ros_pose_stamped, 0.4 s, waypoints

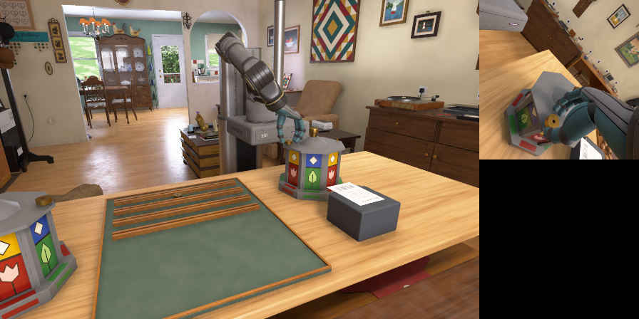R 475 -120 166, 1 -1 -100, 7 100 0, 31, tips 13 17 104, 20 61 105, 6 61 105. Base. Camera 1178 -589 381, -87 38 -32, 40 92 -2
pose: {position: {x: 0.4753, y: -0.1197, z: 0.1659}, orientation: {x: 0.034, y: 0.999, z: -0.002, w: 0.004}}
gripper: {position: 0.0312}
thumb: {thumb_x: 0.0129, thumb_y: 0.0173, thumb_z: 0.1042}
index: {index_x: 0.0205, index_y: 0.0611, index_z: 0.1049}
middle: {middle_x: 0.0057, middle_y: 0.0611, middle_z: 0.1050}
base: {forward: 0.0000, left: 0.0000, turn_left: 0.000}

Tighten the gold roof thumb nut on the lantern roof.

pose: {position: {x: 0.4734, y: -0.1202, z: 0.1645}, orientation: {x: -0.432, y: 0.902, z: -0.004, w: 0.000}}
gripper: {position: 0.0200}
thumb: {thumb_x: 0.0129, thumb_y: 0.0253, thumb_z: 0.1042}
index: {index_x: 0.0205, index_y: 0.0536, index_z: 0.1049}
middle: {middle_x: 0.0058, middle_y: 0.0531, middle_z: 0.1050}
base: {forward: 0.0000, left: -0.0001, turn_left: 0.000}
